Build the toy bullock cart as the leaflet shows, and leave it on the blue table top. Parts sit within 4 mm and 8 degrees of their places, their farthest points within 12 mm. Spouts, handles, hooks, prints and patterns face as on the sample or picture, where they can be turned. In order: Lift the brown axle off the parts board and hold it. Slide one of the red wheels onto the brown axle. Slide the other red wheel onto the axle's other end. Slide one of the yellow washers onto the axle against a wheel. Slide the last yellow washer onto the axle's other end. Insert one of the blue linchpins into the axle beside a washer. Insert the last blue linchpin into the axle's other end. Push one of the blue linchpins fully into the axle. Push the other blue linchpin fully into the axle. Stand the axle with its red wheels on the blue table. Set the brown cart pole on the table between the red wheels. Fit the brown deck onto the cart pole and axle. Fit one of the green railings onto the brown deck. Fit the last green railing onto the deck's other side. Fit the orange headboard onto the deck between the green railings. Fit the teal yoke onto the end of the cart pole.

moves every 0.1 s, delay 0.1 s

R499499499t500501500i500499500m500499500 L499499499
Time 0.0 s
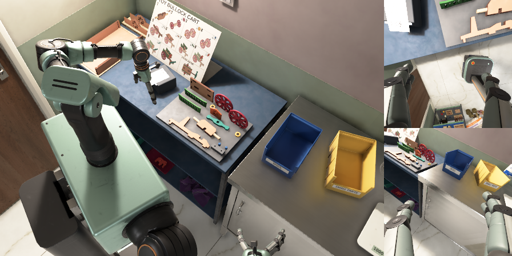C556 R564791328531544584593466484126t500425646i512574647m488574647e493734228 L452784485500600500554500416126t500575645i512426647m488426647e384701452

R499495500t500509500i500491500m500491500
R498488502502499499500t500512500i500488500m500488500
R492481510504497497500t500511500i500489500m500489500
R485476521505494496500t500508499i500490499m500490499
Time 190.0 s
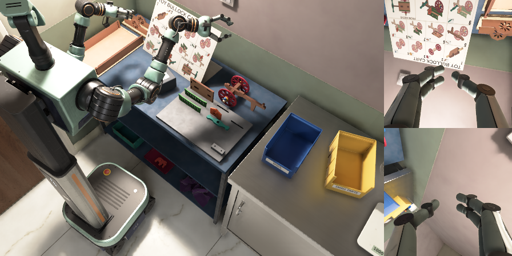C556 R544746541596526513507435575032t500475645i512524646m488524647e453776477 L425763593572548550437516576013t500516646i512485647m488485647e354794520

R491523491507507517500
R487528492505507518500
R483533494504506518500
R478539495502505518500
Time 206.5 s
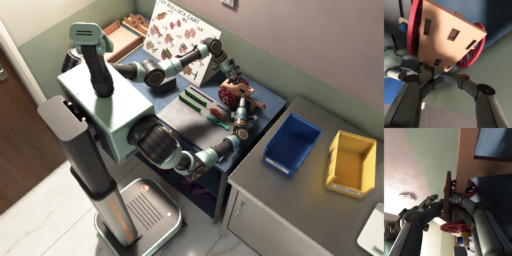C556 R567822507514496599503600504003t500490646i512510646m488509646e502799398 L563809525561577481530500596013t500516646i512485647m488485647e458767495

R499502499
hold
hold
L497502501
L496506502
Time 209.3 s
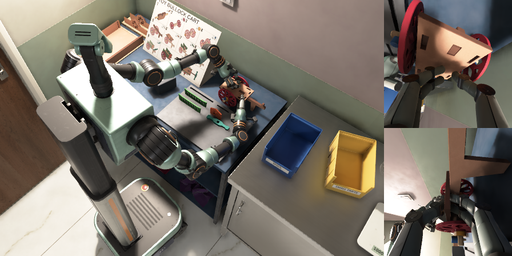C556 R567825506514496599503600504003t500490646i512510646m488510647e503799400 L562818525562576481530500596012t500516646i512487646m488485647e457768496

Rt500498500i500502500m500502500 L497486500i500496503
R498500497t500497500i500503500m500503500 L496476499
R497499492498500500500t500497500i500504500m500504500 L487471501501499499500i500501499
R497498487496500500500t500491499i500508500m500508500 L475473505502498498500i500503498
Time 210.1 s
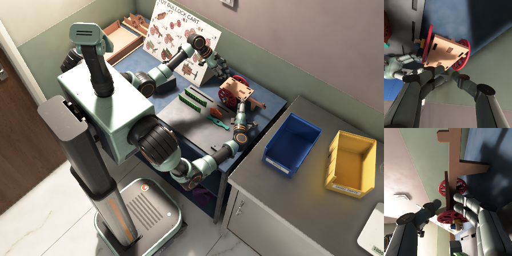C556 R566824497514507599502600493024t500478646i512519647m488519647e498802390 L544804530566574487526494596013t500516646i512486647m488485647e447782491

R496456494499499500500 L450492513505495495500
R497448499 L449493514505495495500
R499444502500500500500 L448493513506495494500
R499449502 L450493512506495493500
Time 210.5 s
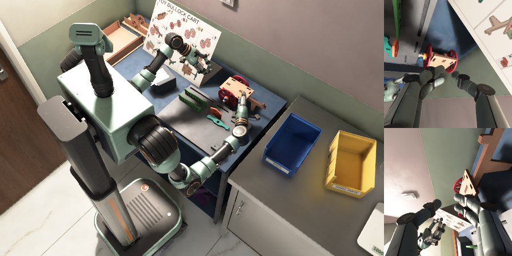C556 R565804494514509599502600491024t500479646i512520647m488520647e497803383 L522800536572570498518485597013t500516646i512486647m488485647e430794489

R501461501 L452493511507494493500
R502476501 L456493509507494493500
R502488500 L467494506506495494500
L481496503504497495500
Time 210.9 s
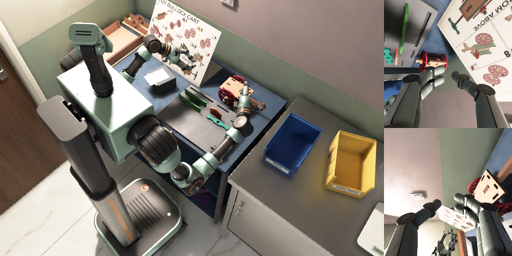C556 R565790495514509599502600491024t500479646i512520646m488520647e500802384 L502797541578561511507473596013t500516646i512486647m488485647e405801491

L492498501
hold
hold
R499499499
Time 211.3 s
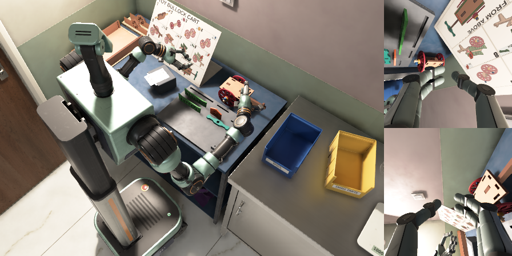C556 R566790495514509599501600491024t500479646i512520646m488520647e501802384 L499797542580558514504471596013t500516646i512486647m488485647e397802492

hold
hold
L499500499
hold
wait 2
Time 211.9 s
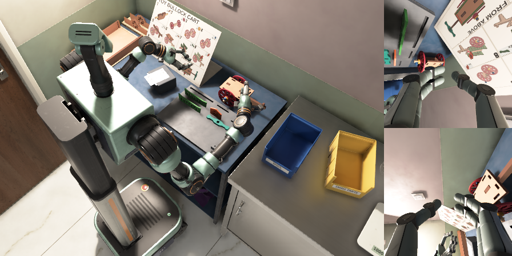C556 R565790495514509599501600491024t500479646i512520646m488520647e500802384 L499797542580558514504471596013t500516646i512486647m488485647e397802492

B500500503
B498499512
R499499499 L499499500 B496497525
B494496539
B493495551
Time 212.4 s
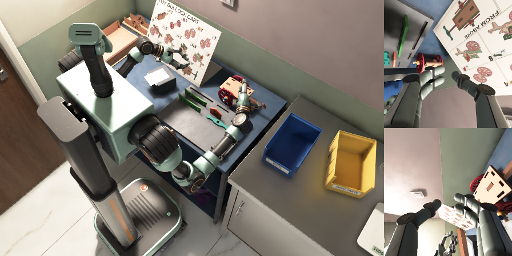C556 R561790501509509599502600491024t500479646i512520646m488520647e502802388 L492797545579559518499471596013t500516646i512486647m488485647e391802488

B491494561
B490493567
B490492572
B490492576
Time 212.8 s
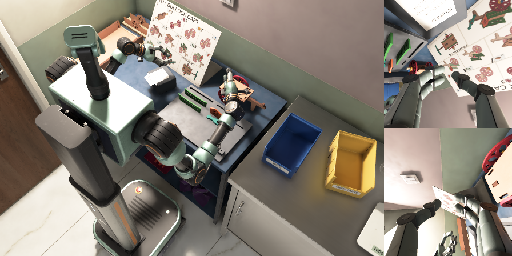C556 R544790518493509599503600491024t500479646i512520646m488520647e503802395 L469797550575558531484471594013t500516646i512486647m488485647e379802479

B489492577
L500499499 B490493572
B490493567
B491494560
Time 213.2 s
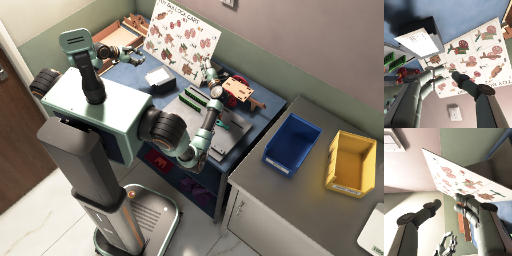C556 R515790536471509595505600492024t500479646i512520646m488520647e504802408 L435797551566558547463471588013t500516646i512486647m488485647e364802462

B493495551
B495496540
B496497527
B498499512
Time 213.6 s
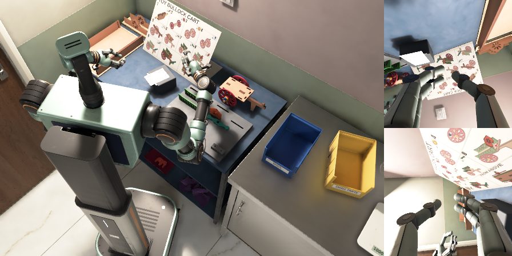C556 R492790546455509589506600493024t500479646i512520646m488520647e502802418 L411797547558558557449471581013t500516646i512486647m488485647e355802447

hold
hold
hold
hold
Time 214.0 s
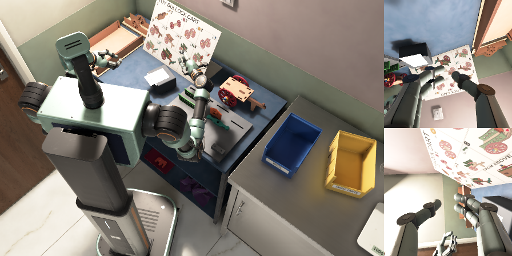C556 R491790547454509588506600493024t500479646i512520646m488520647e502802418 L409797547557558558448471580013t500516646i512486647m488485647e355802447

hold
R500499499500498498500t500498500i500502500m500502500
R500499499501496495500
R501499499501493490500
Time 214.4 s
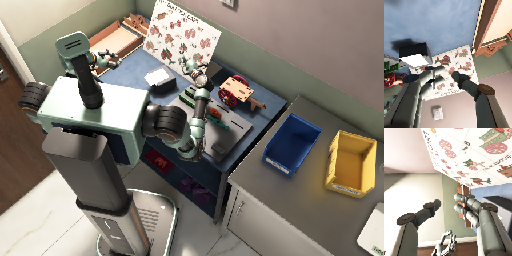C556 R491790546453510588509599494026t500478646i512521647m488520647e502802419 L409797547557558558448471580013t500516646i512486647m488485647e355802447

R502500498501490487500
R503500497501489486500
R503502496501488486500
R503502495501488485500
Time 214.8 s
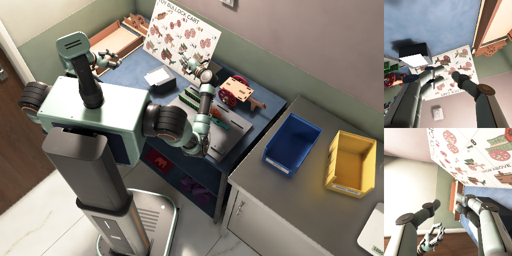C556 R491791546443518580528596498028t500477646i512522647m488522647e507800422 L409797547557558558448471580013t500516646i512486647m488485647e355802447

R504503494501488485500
R505504492501488485500
R505504491501488485500
R507505490501488485500
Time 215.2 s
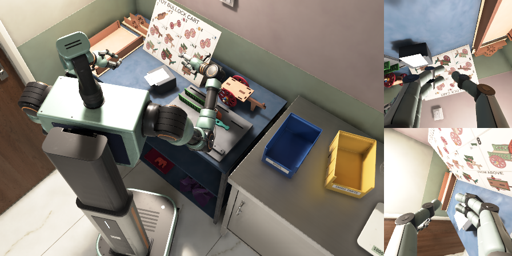C556 R493793543435531569548587506028t500477646i512522647m488522647e513796427 L409797547557558558448471580013t500516646i512486647m488485647e355802447

R507506489501489485500
R508507488501489485500
R508507487501488485500
R508508486501488485500
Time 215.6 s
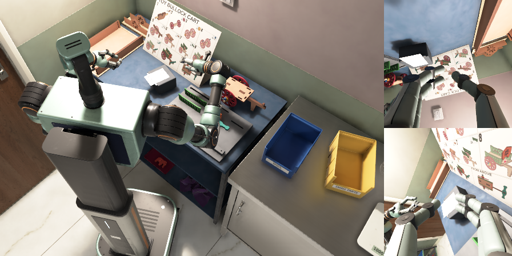C556 R497797538433545559565574517028t500477646i512522647m488522647e517793429 L409797547557558558448471580013t500516646i512486647m488485647e355802447

R509509485501488485500
R510510484501488485500
R511510483501488485500
R511511483501488485500
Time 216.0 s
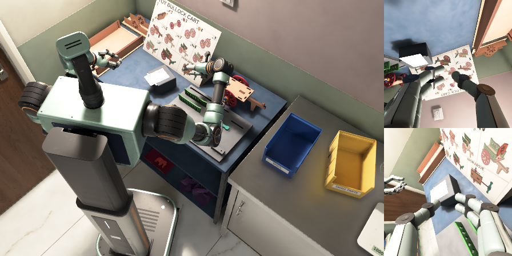C556 R501801532435559547575558531028t500477646i512522647m488522647e520792430 L409797547557558558448471580013t500516646i512486647m488485647e355802447

R511511483501488485500
R510512482501489485500
R510513482501489485500
R510513482500488486500
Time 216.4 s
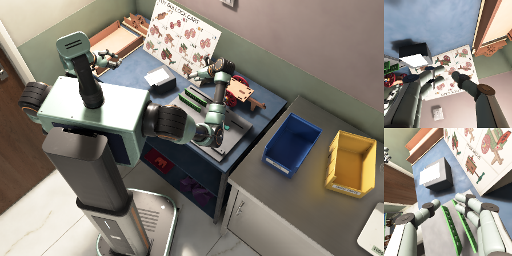C556 R506807524442573538580540545028t500477646i512522647m488522647e522791429 L409797547557558558448471580013t500516646i512486647m488485647e355802447

R510513483501488486500
R509514484501489485500
R509514484501488484500
R507514486501488485500
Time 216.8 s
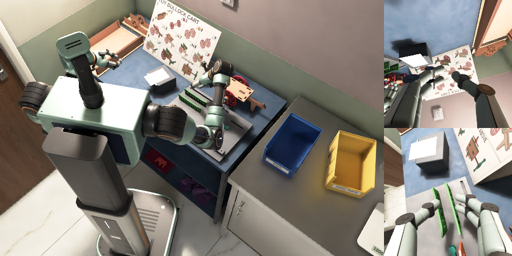C556 R510814517454584529577522560028t500477646i512522647m488522647e522792427 L409797547557558558448471580013t500516646i512486647m488485647e355802447

R505515488501488485500
R502514492501489486500
R501513495501490487500
R499511498500493490500
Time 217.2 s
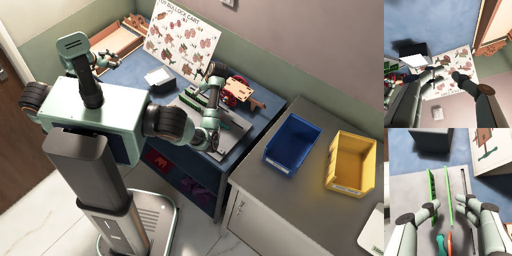C556 R513821513468592524569505573028t500477646i512522647m488522647e518795425 L409797547557558558448471580013t500516646i512486647m488485647e355802447

R497509500500496495500
R498505500500498498500
hold
hold
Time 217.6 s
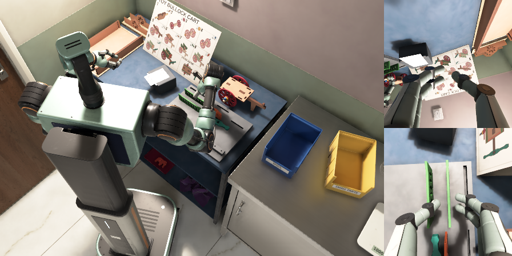C556 R512824513474594522564500577028t500477646i512522647m488522647e513797426 L409797547557558558448471580013t500516646i512486647m488485647e355802447

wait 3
R500499500
hold
R499499500
hold
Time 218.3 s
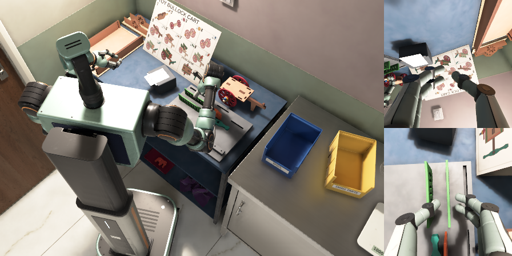C556 R513824513474594522564500576028t500477646i512522647m488522647e513797426 L409797547557558558448471580013t500516646i512486647m488485647e355802447

hold
R500504500t500505500i500496500m500495500
R499508501i500495500m500494500
R498511501500500499500t500505500i500495500m500494500
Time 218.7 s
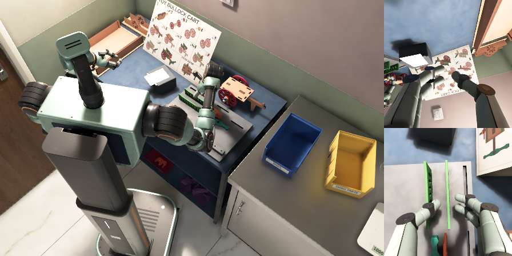C556 R512826513474594522564500577024t500479646i512520647m488520647e513797426 L409797547557558558448471580013t500516646i512486647m488485647e355802447

R497512501t500505500i500495500m500494500
R496511502t500505500i500495500m500494500
R497508501t500505500i500495500m500494500
R499504500t500505500i500495500m500494500
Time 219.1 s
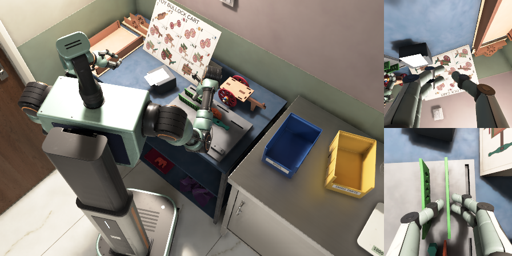C556 R511831514474594522564500577011t500485646i512514647m488512647e510798426 L409797547557558558448471580013t500516646i512486647m488485647e355802447

Rt500505500i500495500m500494500
Rt500505500i500495500m500494500
Rt500500499i500495500m500499499
Rt500502499i500499499m500497498
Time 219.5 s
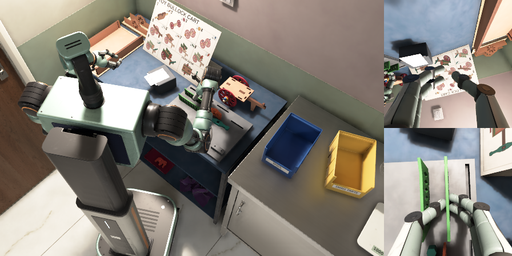C556 R511831514474594522564499577003t500489646i512509647m488508648e509798426 L409797547557558558448471580013t500516646i512486647m488485647e355802447

R499498500t500510496i500494497m500491496
R499493500t500519491i500489494m500485493
R500487499t500524487i500484492m500481491
R500484499t500522488m500481491
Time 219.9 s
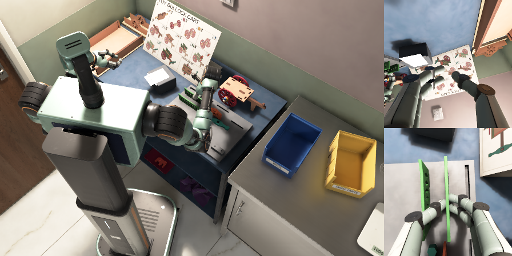C556 R511830515474594522564499577000t500490645i512508646m488508647e509798427 L409797547557558558448471580013t500516646i512486647m488485647e355802447

R500485498
R500491499m500481491
hold
hold
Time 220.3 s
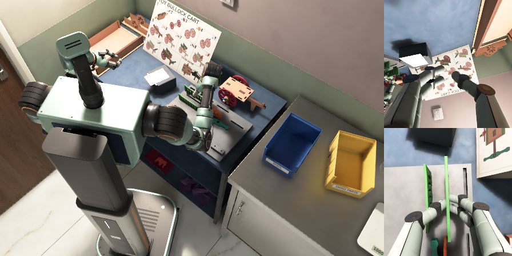C556 R511825514474594522564499577000t500491645i512508646m488507647e510797428 L409797547557558558448471580013t500516646i512486647m488485647e355802447

hold
R500490499
R502479500
R510467503
R518460507
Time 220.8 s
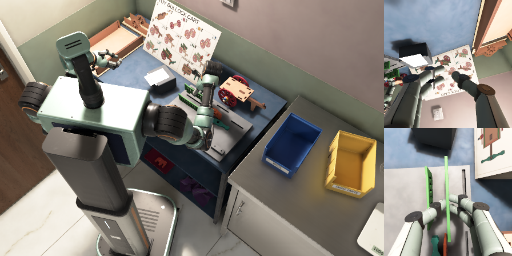C556 R511821515475594522564499576000t500491645i512508646m488507647e512796429 L409797547557558558448471580013t500516646i512486647m488485647e355802447

R529461511
R539467513
R545476512501499499500
R549482512
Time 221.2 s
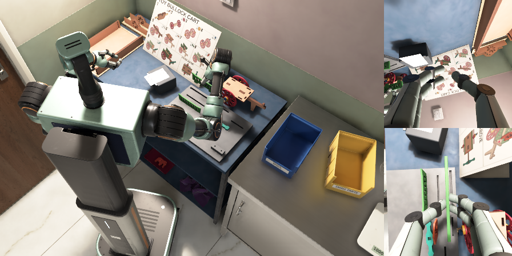C556 R523806519474594522564499577000t500491645i512508646m488507647e522787437 L409797547557558558448471580013t500516646i512486647m488485647e355802447

R550489510
R552494510
R553500508501500499500
R551505506
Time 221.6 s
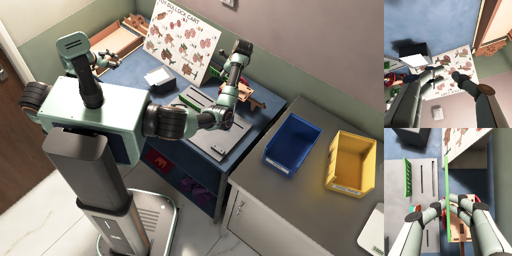C556 R546801524475594523564499577000t500491645i512508646m488507647e533775442 L409797547557558558448471580013t500516646i512486647m488485647e355802447

R549510504
R544514503501499498500
R526516501
R511516500
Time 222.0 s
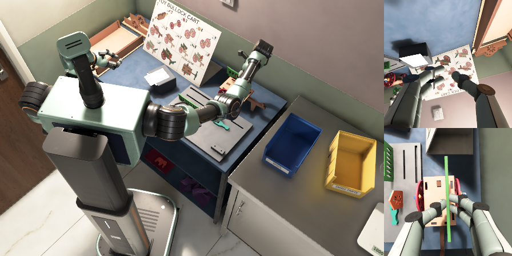C556 R567805527475594523563498578000t500491645i512508646m488507647e538763448 L410797547557558558448471580013t500516646i512486647m488485647e355802446

R502510499
hold
hold
hold
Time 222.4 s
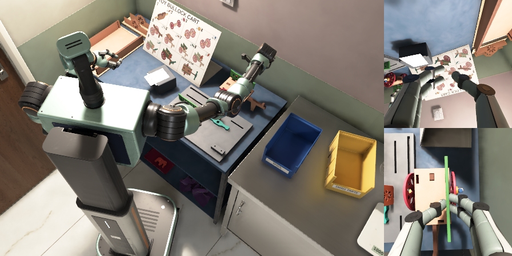C556 R570810527476594524563497578000t500491645i512508646m488507647e538762448 L409797547557558558448471580013t500516646i512486647m488485647e355802446

hold
hold
R498498499
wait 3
R498502499
R498506499
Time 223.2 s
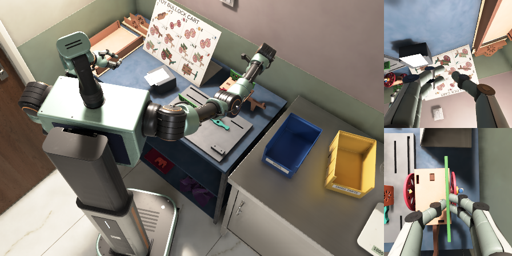C556 R570810527476594524563497578000t500491645i512508646m488507647e538762448 L409797547557558558448471580013t500516646i512486647m488485647e355802446

R498507499
R499505499
R499503499
hold
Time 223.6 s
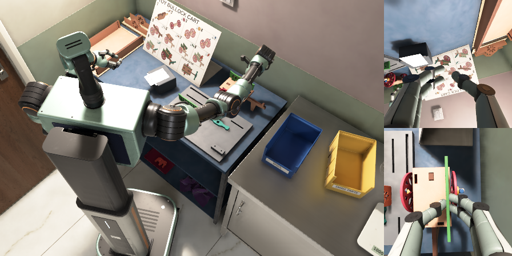C556 R570813527476594524563497578000t500491645i512508646m488507647e538763448 L409797547557558558448471580013t500516646i512486647m488485647e355802446

hold
R498500498t500516492i500487494m500486494
R499502498t500506497i500496498m500495498
R499503499t500499500i500501500m500501500
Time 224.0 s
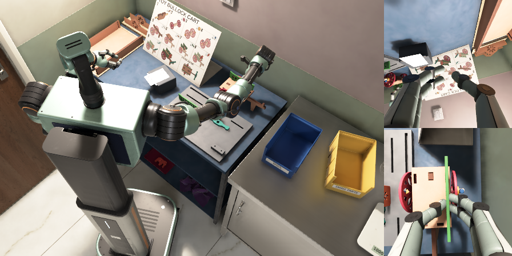C556 R570813527476594524563497578000t500491645i512508646m488507647e538763448 L409797547557558558448471580013t500516646i512486647m488485647e355802446

R499501499t500498500i500502500m500502500
Rt500497500i500503500m500503500
R500496498t500496500i500504500m500504500
R501489497t500488500i500512500m500513499
